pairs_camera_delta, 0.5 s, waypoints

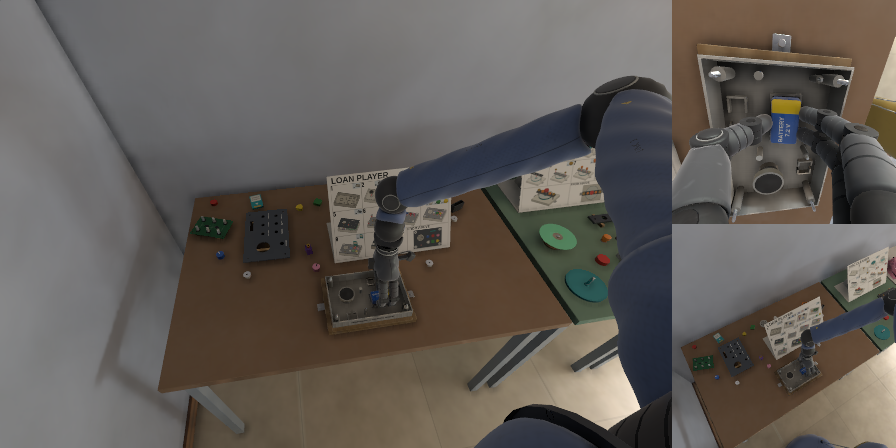R 141 211 995, 2 77 64, 16 63 -76, 32, tips 0 -27 176, 15 28 178, -15 28 178. Base. Camera 922, 0 -67 -74

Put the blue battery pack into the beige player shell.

position x=+0 y=+7 z=+2 rotation rx=+6.4 ry=-0.8 rz=+0.7 grip=-15 thumb thumb_x=+0 thumb_y=+18 thumb_z=-6 index index_x=+0 index_y=-14 index_z=-4 middle middle_x=+0 middle_y=-14 middle_z=-4 | base forward=+0 left=+0 turn_left=+0.0
